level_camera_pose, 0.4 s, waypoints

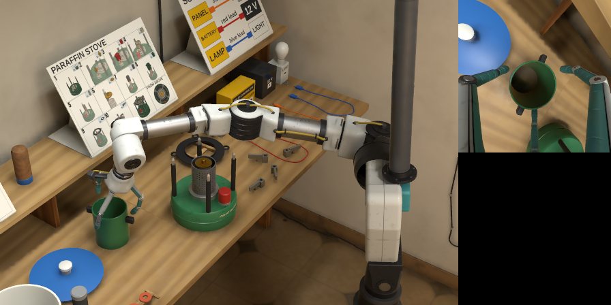R -330 1419 1627, -29 92 26, 40 -14 91, 126, tips 0 -70 199, 60 35 199, -60 34 199. Base. Camera 1534, 1 59 80, 100 -2 0
R417855657471592526540486591126t500500500i500500500m500500500 B500500500

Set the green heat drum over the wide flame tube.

R417861657471592526540486591125
